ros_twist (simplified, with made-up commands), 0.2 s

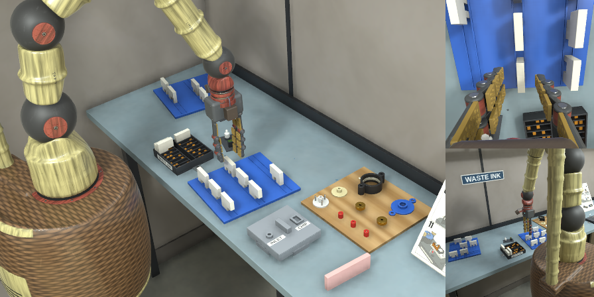R 449 -156 83, 0 0 -100, -95 30 0, 44. Base. Camera -620 -1279 1171, 56 60 -57, 68 -73 -9

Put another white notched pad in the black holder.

twist: {linear: {x: 0.003, y: 0.005, z: -0.001}, angular: {x: 0.00, y: 0.00, z: 0.00}}
gripper: {position: 0.044}
cmd_vel: {linear: {x: 0.000, y: 0.000}, angular: {z: 0.00}}
